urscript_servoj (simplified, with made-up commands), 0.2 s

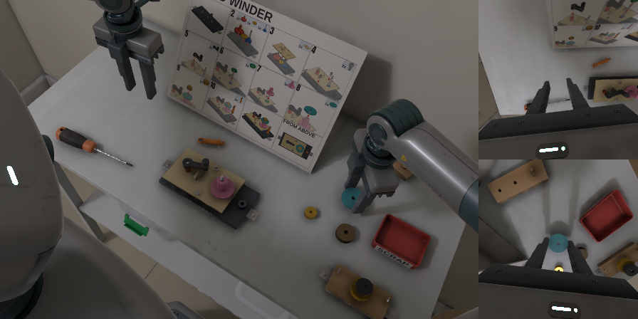R joints 77 40 -89 105 -102 85 -64, 580 -200 36, 0 0 -100, -77 -64 0, 49. L joints 112 56 -122 122 -87 72 -111, 503 314 129, 0 0 -100, 12 -99 0, 44. Torso joints 676. Base. Camera 79 -203 850, 46 27 -85, 55 -84 3
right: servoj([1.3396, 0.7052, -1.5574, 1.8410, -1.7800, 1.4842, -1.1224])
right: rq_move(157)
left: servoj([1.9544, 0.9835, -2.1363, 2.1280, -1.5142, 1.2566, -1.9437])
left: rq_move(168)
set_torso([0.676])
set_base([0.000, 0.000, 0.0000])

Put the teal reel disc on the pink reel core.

right: servoj([1.4027, 0.6475, -1.5201, 1.9406, -1.7160, 1.5701, -0.9415])
right: rq_move(177)
